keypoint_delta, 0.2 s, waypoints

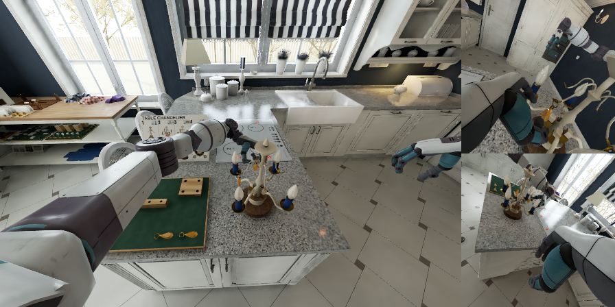R 678 418 399, 0 100 0, -82 1 57, 46, tips 21 25 153, 30 91 154, 6 92 154. L 127 532 563, 9 51 -86, -99 -1 -11, 23, tips 24 -28 134, 25 -89 135, 9 -54 93. Base. Head 13 40. Camera 697, 0 64 77, 100 0 0

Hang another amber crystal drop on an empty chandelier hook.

R499500500497500503505500498t500500500i500499500 L500496514504499501496499499t500499500i500501500m500500500 B500501500 E499500
